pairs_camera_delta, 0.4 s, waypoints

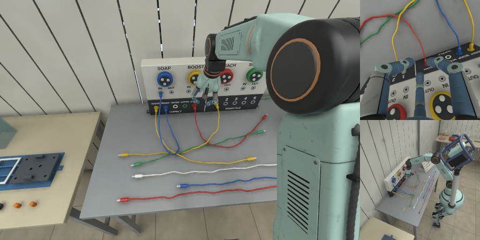R 101 -85 702, -8 55 83, -70 -62 34, 30, tips 0 -23 147, 20 12 146, -20 12 146. Base. Head -6 49. Camera 676, 0 -66 -75

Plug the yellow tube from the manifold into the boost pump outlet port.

position x=-105 y=+36 z=-36 rotation rx=-2.0 ry=-15.7 rz=-20.7 grip=-1 thumb thumb_x=+0 thumb_y=-1 thumb_z=+0 index index_x=+0 index_y=+0 index_z=+0 middle middle_x=+0 middle_y=+0 middle_z=+0
